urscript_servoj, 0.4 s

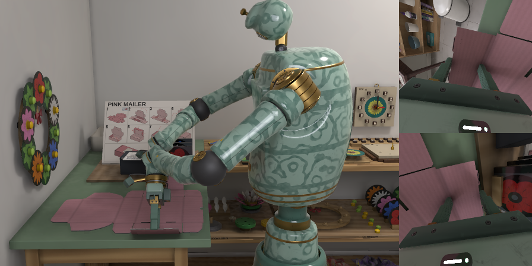R joints 67 23 -91 85 101 -136 117, 453 -212 35, 0 -55 -83, -1 -83 55, 63. L joints 57 23 -77 87 99 -148 121, 449 210 34, 0 54 -84, 2 -84 -54, 61. Torso joints 355. Base. Camera 315 1429 600, 0 -97 -22, -100 0 -1
servoj([1.1643, 0.4037, -1.5813, 1.4867, 1.7659, -2.3756, 2.0362]) # right
rq_move(108) # right
servoj([1.0009, 0.3995, -1.3497, 1.5109, 1.7363, -2.5879, 2.1037]) # left
rq_move(114) # left
set_torso([0.355])
set_base([0.000, 0.000, 0.0000])

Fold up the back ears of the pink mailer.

servoj([1.2554, 0.2671, -1.7628, 1.3839, 1.9284, -2.4827, 2.1830]) # right
rq_move(118) # right
servoj([1.1935, 0.2878, -1.6685, 1.4026, 1.9413, -2.6119, 2.2627]) # left
rq_move(118) # left
set_torso([0.354])
set_base([0.000, 0.000, -0.0005])
